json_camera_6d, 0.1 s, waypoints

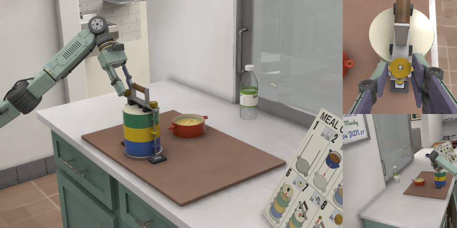R -159 -91 1824, 41 89 -19, -78 24 -57, 32. Base. Camera 1819, -3 -93 -36
{"arm": {"position": [-0.159, -0.091, 1.824], "rotation": [0.466, -0.385, -0.797, -0.782, 0.242, -0.574], "gripper": 0.032}, "base": [0.000, 0.000, 0.000]}

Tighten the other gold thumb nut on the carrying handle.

{"arm": {"position": [-0.162, -0.089, 1.818], "rotation": [0.714, -0.518, -0.471, -0.327, 0.347, -0.879], "gripper": 0.032}, "base": [0.000, 0.000, -0.001]}
